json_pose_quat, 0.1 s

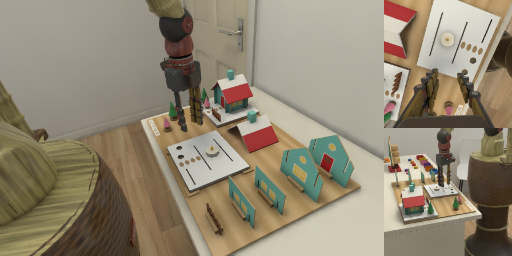R 390 266 103, 1 -1 -100, -82 -57 0, 43. Camera 338 -312 475, 8 82 -57, 98 -17 -11
{"arm": {"position": [0.390, 0.266, 0.103], "rotation": [0.003, 0.885, -0.466, 0.005], "gripper": 0.043}}

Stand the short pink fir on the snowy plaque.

{"arm": {"position": [0.358, 0.315, 0.109], "rotation": [0.001, 0.839, -0.544, -0.002]}}
